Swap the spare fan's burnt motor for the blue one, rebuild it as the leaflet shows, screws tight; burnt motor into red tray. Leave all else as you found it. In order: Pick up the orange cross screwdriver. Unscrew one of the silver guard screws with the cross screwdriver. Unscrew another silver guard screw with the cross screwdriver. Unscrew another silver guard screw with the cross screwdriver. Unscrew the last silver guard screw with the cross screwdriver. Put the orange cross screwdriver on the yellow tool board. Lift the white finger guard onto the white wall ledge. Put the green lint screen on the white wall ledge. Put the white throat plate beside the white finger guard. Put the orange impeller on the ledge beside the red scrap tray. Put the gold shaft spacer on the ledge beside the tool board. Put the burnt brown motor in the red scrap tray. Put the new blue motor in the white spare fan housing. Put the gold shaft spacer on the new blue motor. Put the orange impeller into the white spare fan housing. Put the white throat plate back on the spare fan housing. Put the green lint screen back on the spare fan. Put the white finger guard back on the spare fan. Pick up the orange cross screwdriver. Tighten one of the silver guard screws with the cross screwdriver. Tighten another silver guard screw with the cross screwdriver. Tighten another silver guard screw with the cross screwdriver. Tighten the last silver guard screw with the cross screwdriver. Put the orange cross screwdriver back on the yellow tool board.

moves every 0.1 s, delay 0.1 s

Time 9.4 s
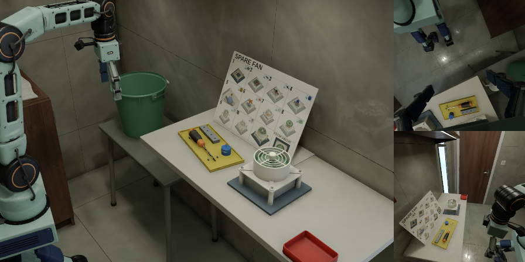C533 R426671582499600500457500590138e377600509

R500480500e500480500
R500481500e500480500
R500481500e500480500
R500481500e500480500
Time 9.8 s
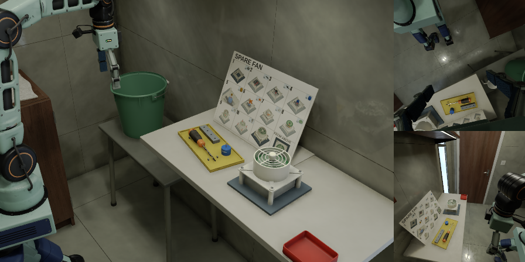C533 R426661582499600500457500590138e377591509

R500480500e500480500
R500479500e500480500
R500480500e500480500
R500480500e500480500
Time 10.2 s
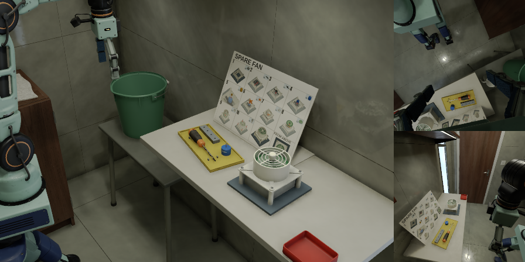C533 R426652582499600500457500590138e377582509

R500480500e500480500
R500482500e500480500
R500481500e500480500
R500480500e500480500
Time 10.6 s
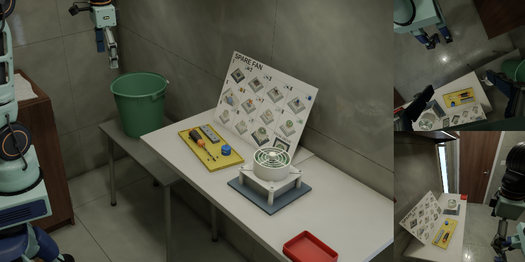C533 R426644582499600500457500590138e377573509

R500480500e500480500
R500480500e500480500
R500480500e500480500
R500483500e500480500
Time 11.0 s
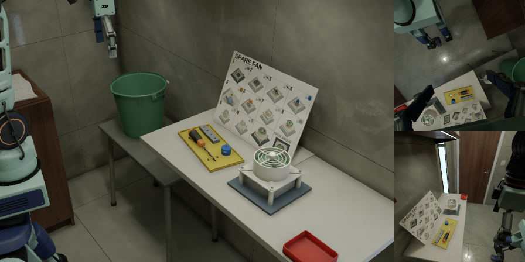C533 R426635582499600500457500590138e377564509

R500487500e500480500
R500492500e500487500
hold
hold
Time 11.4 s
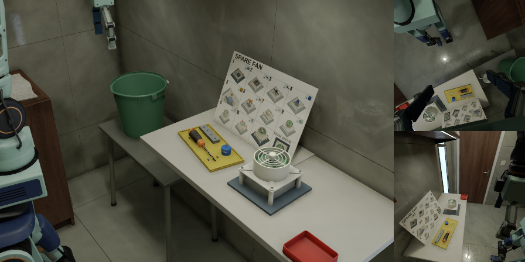C533 R426629582499600500457500590138e377556509

hold
hold
hold
hold
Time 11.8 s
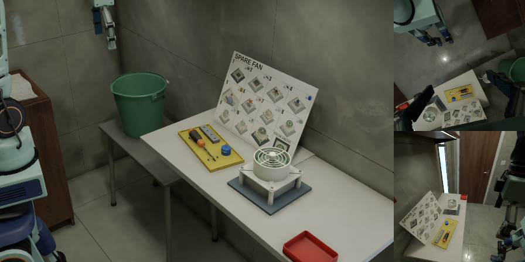C533 R425629582499600500457500590138e377556509

R499500500 B502499501
R497500499 B504499502
R496500498500501500500 B506498503
R494500498 B508497504
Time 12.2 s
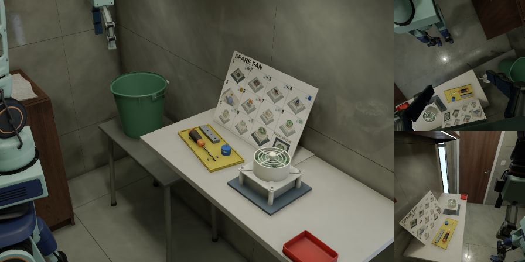C533 R425629582499600500457500590138e378556508

R493499497500501500500 B510496506
R492500496500501500500 B512496506
R491500496500501500500 B513496507
R491500496500502500500 B513496507
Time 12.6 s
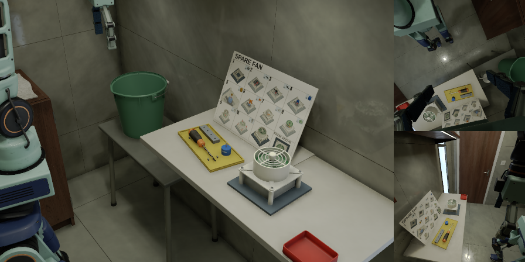C533 R426629582500600500457500590138e380556507

R490500496 B514495508
R490499496500501501500 B514495508
R491499496500501501500 B514495507
R491500496500502500500 B513496507
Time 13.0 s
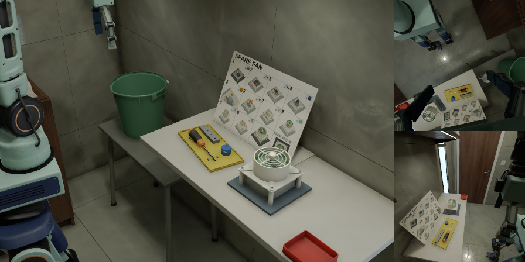C533 R426629583499600500457499590138e384556505

R491500496 B512496506
R492500497500501500500 B511496506
R494500497 B509497505
R496500498 B507498504
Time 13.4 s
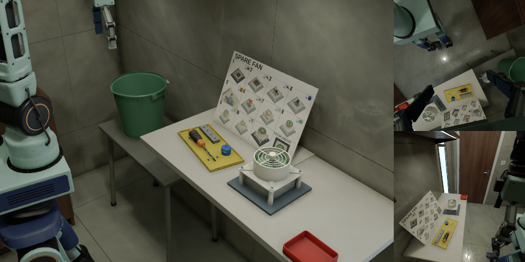C533 R426629583500600500457499590138e388555503

R496500499 B505498502
R498500499500501500500
hold
hold
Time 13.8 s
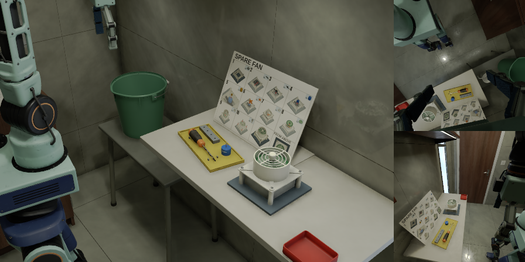C533 R426629583499600500457499590138e389555503

hold
hold
R499500499496490498460
R498500499492481497460
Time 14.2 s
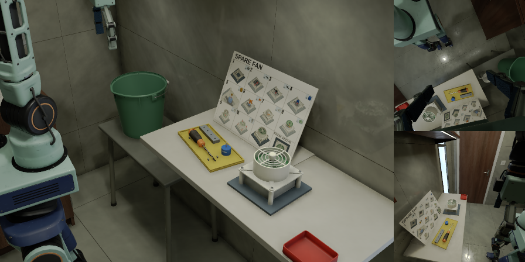C533 R426629583499600500457499591138e389555503

R498500500489477497460
R498500499488476498460
R498499499488476499460
R498499499488476499460
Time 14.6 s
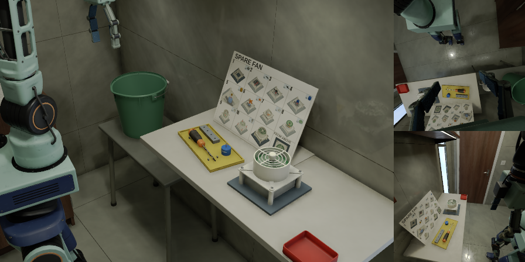C533 R425629582506599487431514571102e392556508

R499500498487476500460
R499500499487476501471
R499500499486477502500
R498500499486477503500
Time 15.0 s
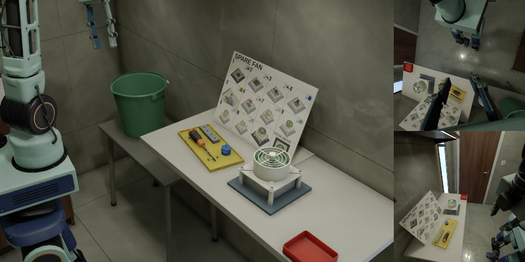C533 R425629582514595472410524537045e395557516

R498500499486478504500
R499499498485479505500
R499500498484479506500
R498500499484479507500
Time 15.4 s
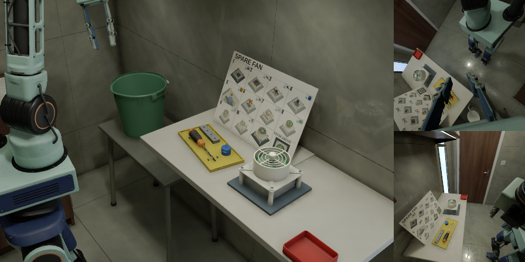C533 R424629581520588457402522499044e397559524

R498500499484479507500
R499500499485481507500
R499501499488486506500
R499501499491491504500
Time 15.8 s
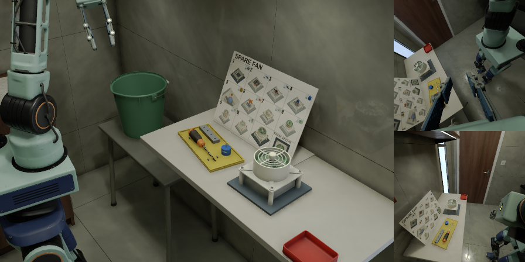C533 R423629581527579445407507465044e399561532

R499500500495495502500
R500500500
hold
hold
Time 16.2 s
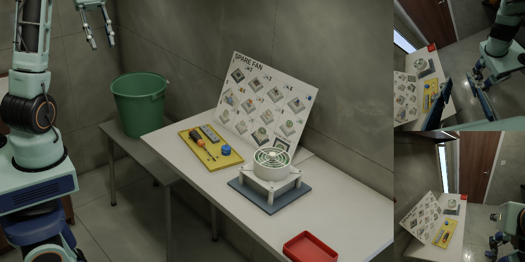C533 R423629580529575441410500456044e400563535

hold
B507497504
B520492511
B535486518
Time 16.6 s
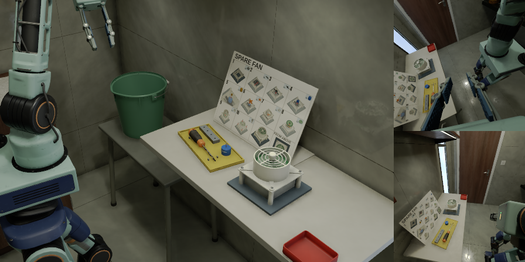C533 R423629581529575441410500456044e401563535

B546482523
B552479527
B553479528
B550480526
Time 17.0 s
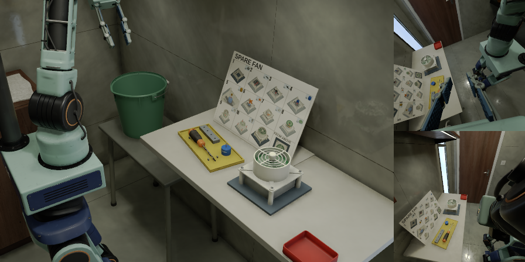C533 R438629586533575443413500450044e418563539

B542483522
B530488516
B517494509
hold
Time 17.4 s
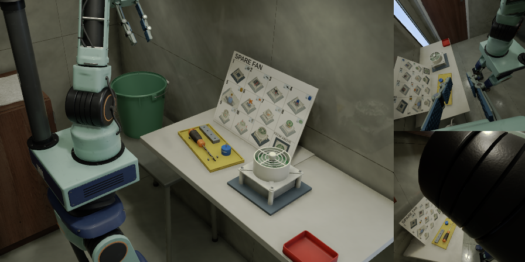C533 R453629592537575445417500444044e435563544

hold
hold
R500500500
hold
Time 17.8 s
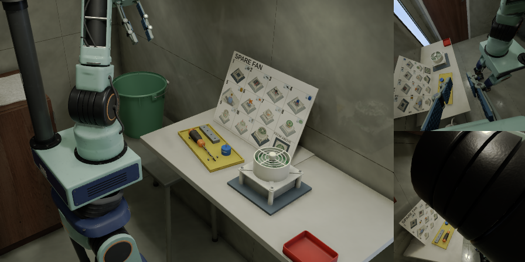C533 R452629593537575446417500444044e436563544

hold
hold
R507514503
R514528506500501500500
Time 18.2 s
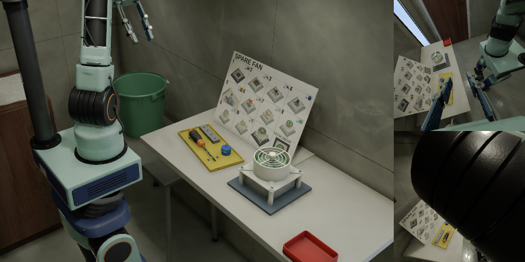C533 R453629593537575446417500444044e436563544

R519539508500502500500
R521545509500502500500
R522546509500502500500
R522546509
